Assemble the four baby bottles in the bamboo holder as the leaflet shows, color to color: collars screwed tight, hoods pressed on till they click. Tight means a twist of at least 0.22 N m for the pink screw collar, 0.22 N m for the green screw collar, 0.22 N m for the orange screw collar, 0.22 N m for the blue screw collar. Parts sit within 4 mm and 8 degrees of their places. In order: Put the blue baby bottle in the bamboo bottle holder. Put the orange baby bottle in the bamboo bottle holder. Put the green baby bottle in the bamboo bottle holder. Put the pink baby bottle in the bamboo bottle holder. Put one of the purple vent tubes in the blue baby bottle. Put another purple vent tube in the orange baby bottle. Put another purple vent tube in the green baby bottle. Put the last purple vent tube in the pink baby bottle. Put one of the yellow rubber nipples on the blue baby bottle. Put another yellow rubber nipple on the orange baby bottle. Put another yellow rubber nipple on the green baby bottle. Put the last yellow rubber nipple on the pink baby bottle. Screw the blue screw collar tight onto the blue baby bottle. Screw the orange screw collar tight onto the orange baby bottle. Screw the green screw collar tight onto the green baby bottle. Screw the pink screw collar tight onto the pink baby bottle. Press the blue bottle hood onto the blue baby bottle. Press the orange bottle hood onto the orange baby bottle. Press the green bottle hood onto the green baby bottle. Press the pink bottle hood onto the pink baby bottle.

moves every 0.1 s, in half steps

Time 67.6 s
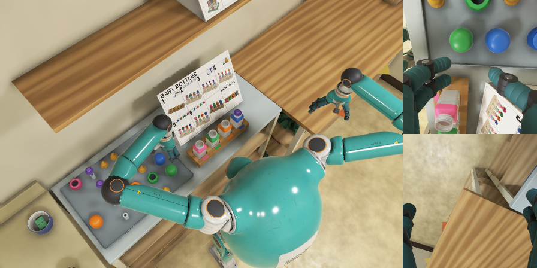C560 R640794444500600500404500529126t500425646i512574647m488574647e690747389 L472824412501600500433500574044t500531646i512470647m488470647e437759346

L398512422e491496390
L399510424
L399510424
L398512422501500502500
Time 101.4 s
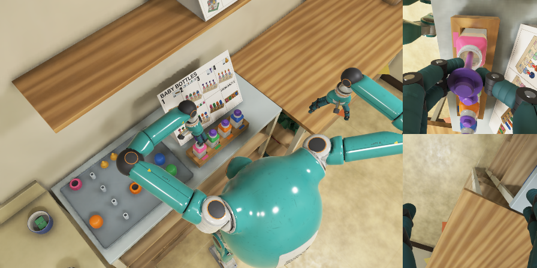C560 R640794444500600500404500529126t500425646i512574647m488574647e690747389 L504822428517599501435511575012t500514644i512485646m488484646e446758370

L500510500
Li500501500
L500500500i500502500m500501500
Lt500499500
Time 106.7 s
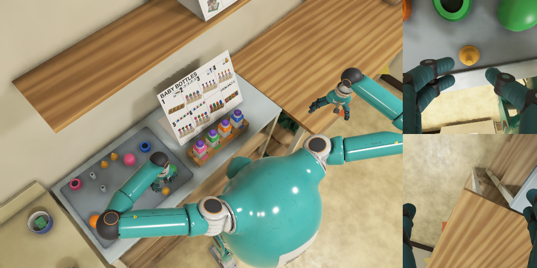C560 R640794444500600500404500529126t500425646i512574647m488574647e690747390 L469843384500600500588500547036t500527645i512474647m488474646e436765319

L499540498
L501554497e495518516
L501554497501500502500
L500544500
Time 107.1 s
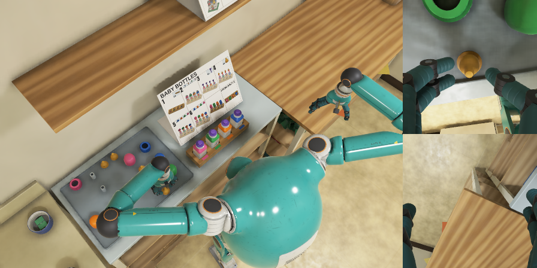C560 R640794444500600500404500529126t500425646i512574647m488574647e689747390 L469852383501600500588500547036t500527645i512474647m488474646e435769322

L499528498
L501514497
hold
L500500500
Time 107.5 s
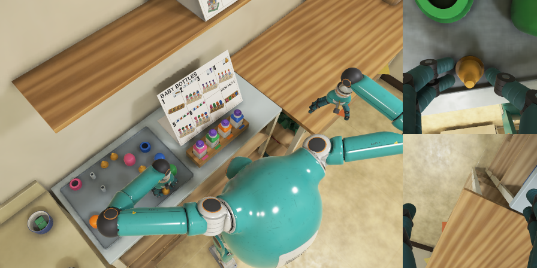C560 R640794444500600500404500529126t500425646i512574647m488574647e689747389 L469857383500600500588500547036t500527645i512474647m488474646e434771323

Lt500496500i500504500m500504500
Lt500495500i500505500
Lm500505500
Lt500495500i500505500m500505500
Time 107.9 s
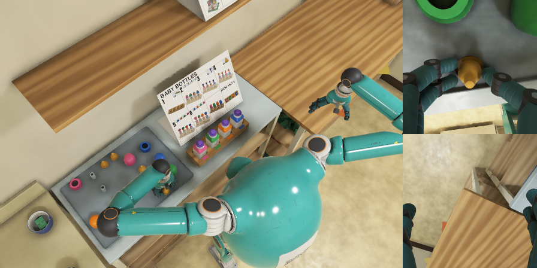C560 R640794444500600500404500529126t500425646i512574647m488574647e689747389 L469857383500600500588500547028t500523645i512478647m488478646e434771323

Lt500495500i500505500m500505500
Lt500495500i500505500m500505500
Lt500501500i500502500m500499500
Lt500497499i500502499m500502499
Lt500495498i500503499m500504499
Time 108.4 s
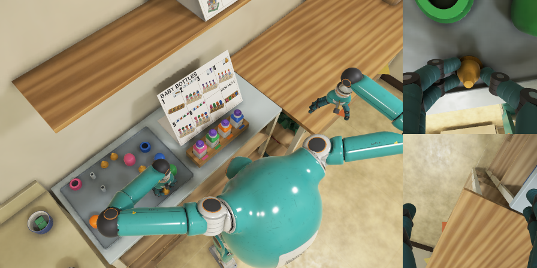C560 R640794444500600500404500529126t500425646i512574647m488574647e689747389 L469857383500600500588500547022t500520646i512481647m488481646e434770322

Lm500504499
Lt500494498i500503499
Li500504499
hold
L500498500t500495499
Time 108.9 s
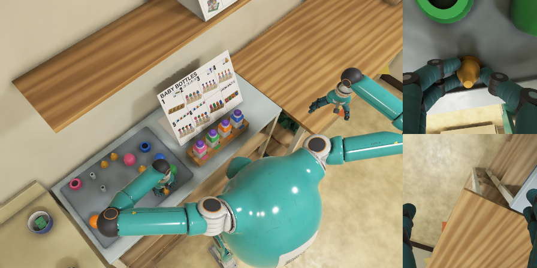C560 R640794444500600500404500529126t500425646i512574647m488574647e689747389 L469857383500600500588500547021t500520645i512481647m488482647e434770323

L500482500
L502462504
L511440512
L522426522499498498500
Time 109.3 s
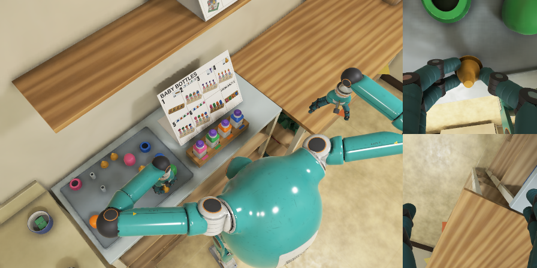C560 R640794444500600500404500529126t500425646i512574647m488574647e689747389 L470850384500600500588500547021t500519646i512481647m488482647e435767322

L541424546499496498500
L560428566500494500500e500482588
L570430577500494500500e507480606
L572430580499494498500e516480611
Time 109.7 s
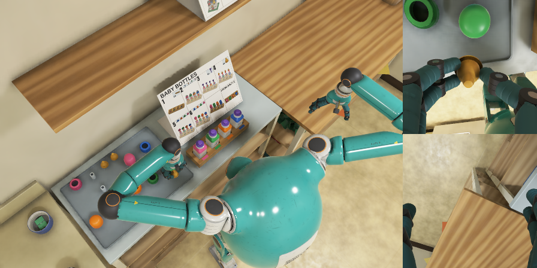C560 R640794444500600500404500529126t500425646i512574647m488574647e690747389 L481833396499600500586500550021t500519646i512481647m488482647e435763338

L574432579499494498500e525478611
L575438577499494498500e532476607
L577450582502494499500e542478609
L580468587500492500500e552486611
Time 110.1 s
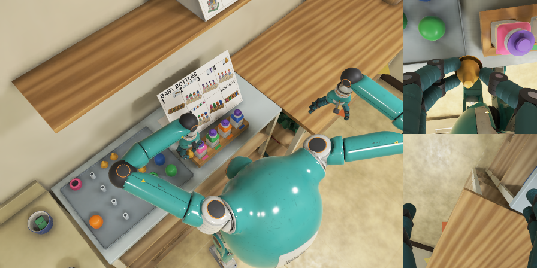C560 R640794444501600500404501529126t500425646i512574647m488574647e690747390 L498820414500600500584500555021t500519646i512481647m488482647e443758362

L585484592499492498500e563494612
L585494592502492499500
L586500591502492499500
L586500591502494499500
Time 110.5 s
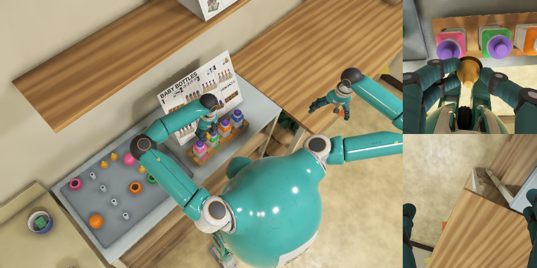C560 R640794444500600500404501529126t500425646i512574647m488574647e690747390 L517818433500600499580501560021t500519646i512481647m488482647e459757386

L585500594502494499500
L585500594502492499500
L585500592502492499500
L581502589502492499500
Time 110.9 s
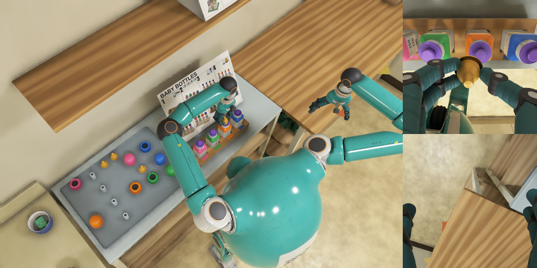C560 R640794444501600500404501529126t500425646i512574647m488574647e690747390 L536818454500600499577501564021t500519646i512481647m488482647e481759403

L573506582502494499500
L562510569502496499500
L541518546502496499500
L520524526
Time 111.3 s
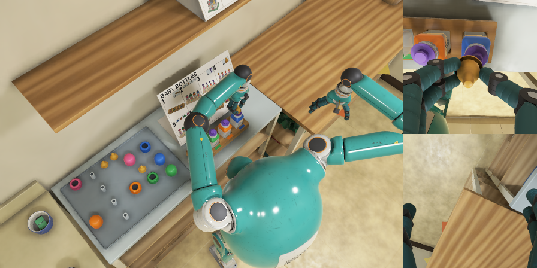C560 R640794444500600500404500529126t500425646i512574647m488574647e690747390 L550820468500600499574501567021t500519646i512481647m488482647e503763410

L504516512
L500506504
hold
L500500500
L500500500
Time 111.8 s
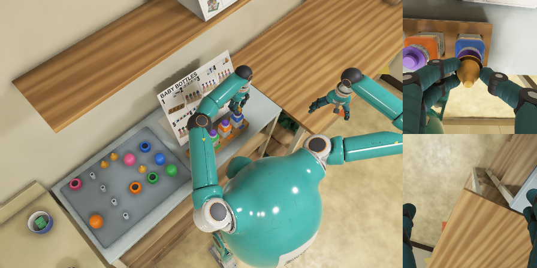C560 R640794444500600500404500529126t500425646i512574647m488574647e690747389 L551822470500600500574500567021t500519646i512481647m488482647e504764411

L499508503
L501516502
L501522502
L500522500
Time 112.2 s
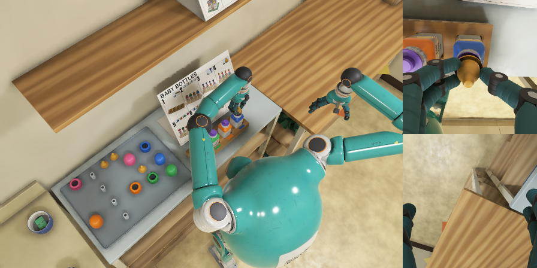C560 R640794444500600500404500529126t500425646i512574647m488574647e690747390 L551824470500600500574500567021t500519646i512481647m488482647e505766411

L500516500
L500510500
L500506500
hold
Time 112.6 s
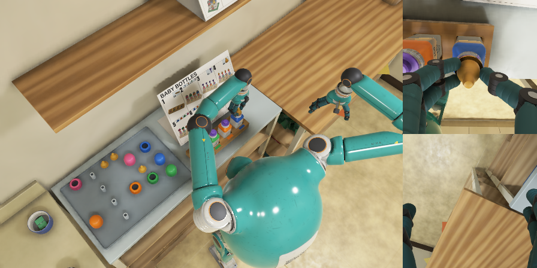C560 R640794444500600500404500529126t500425646i512574647m488574647e690747389 L551827470500600500574500567021t500519646i512482646m488482647e504767411

hold
L500502500t500496498i500503499m500502499
L500500500t500499500i500501500m500501500
Lt500501500i500499500m500499500
Lt500502500i500497500m500498500
Lt500503500i500496500m500496500
Lt500504500i500495500m500495500
